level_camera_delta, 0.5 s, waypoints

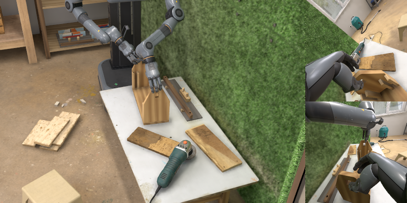R -68 1176 2066, 68 73 11, 20 -4 -98, 38, tips 17 19 124, 26 73 125, 6 74 124, -15 75 121. L 21 1164 1715, 19 98 -5, -20 9 98, 39, tips 17 -19 123, 26 -74 125, 6 -75 124, -15 -74 121. Base. Camera 1711, 1 59 81, 100 -1 0

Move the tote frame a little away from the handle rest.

R519519501500500499487t500504500i500497500m500496500r500495500 L505526497500499500490t500496500i500504500m500504500r500504500 B500500501
